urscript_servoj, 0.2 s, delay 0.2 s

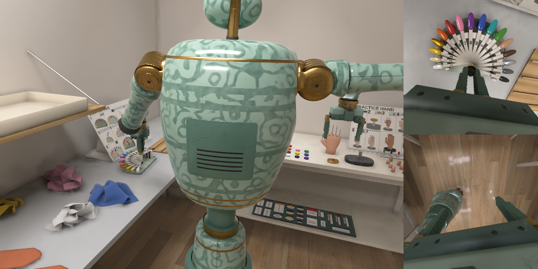R joints 13 95 -23 121 115 -91 57, 317 -441 292, 0 0 -100, 0 -100 0, 110. L joints 30 30 -2 61 63 -109 104, 468 474 92, 2 1 -100, 99 -16 1, 14. Torso joints 446. Base. Camera -836 -65 654, 93 16 -32, 17 -98 2
servoj([0.2210, 1.6641, -0.3933, 2.1152, 2.0069, -1.5908, 0.9951]) # right
rq_move(0) # right
servoj([0.5253, 0.5316, -0.0415, 1.0696, 1.0981, -1.9098, 1.8065]) # left
rq_move(222) # left
set_torso([0.446])
set_base([0.000, 0.000, 0.0000])

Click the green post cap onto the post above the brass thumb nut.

servoj([0.2190, 1.6449, -0.3743, 2.1136, 2.0125, -1.6244, 1.0139]) # right
servoj([0.5360, 0.5242, -0.0559, 1.0174, 1.0741, -1.8595, 1.7735]) # left
rq_move(240) # left
set_base([0.000, 0.000, 0.0001])
